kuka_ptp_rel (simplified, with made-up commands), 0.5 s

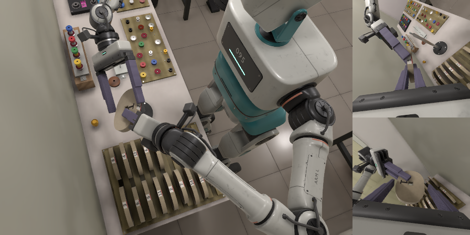R joints 114 45 -117 97 -5 39 -30, 502 -7 360, 7 92 -38, 61 -34 -72, 117. L joints 101 50 -84 107 -69 51 105, 501 34 367, 28 -73 -62, -62 36 -70, 15. Torso joints 365. Base. Camera 553 338 1057, -23 -33 -92, -92 39 8

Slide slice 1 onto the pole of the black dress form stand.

R: PTP_REL {A1 -0.72, A2 -2.18, A3 0.67, A4 -1.70, A5 0.27, A6 -0.39, A7 0.33}
L: GRIP(10.5)
